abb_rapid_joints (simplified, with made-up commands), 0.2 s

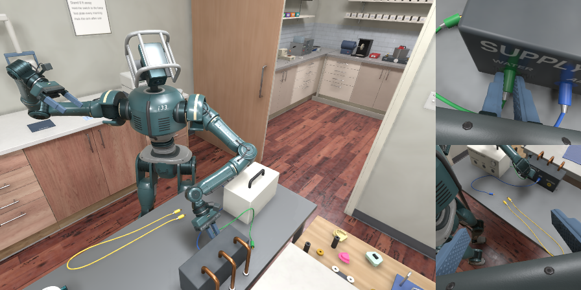R joints 93 73 -42 108 -37 93 -43, 314 -238 523, 6 78 -62, 97 11 22, 110. L joints 56 52 -80 101 -152 88 107, 503 354 59, 38 51 -77, 79 -62 -2, 14. Torso joints 481. Base. Camera 1132 388 899, -85 -6 -53, -8 100 2
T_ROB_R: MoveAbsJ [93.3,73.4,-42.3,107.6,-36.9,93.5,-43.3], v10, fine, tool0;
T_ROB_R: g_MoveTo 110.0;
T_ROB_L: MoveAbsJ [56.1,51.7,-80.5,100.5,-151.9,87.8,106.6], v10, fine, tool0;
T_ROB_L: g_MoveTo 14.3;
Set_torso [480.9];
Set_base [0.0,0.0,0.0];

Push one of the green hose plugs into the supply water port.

T_ROB_R: MoveAbsJ [93.1,73.3,-42.4,107.7,-37.1,93.3,-43.4], v20, fine, tool0;
T_ROB_L: MoveAbsJ [57.3,51.8,-81.4,99.4,-151.4,87.3,106.0], v40, fine, tool0;
T_ROB_L: g_MoveTo 0.3;
Set_torso [482.2];
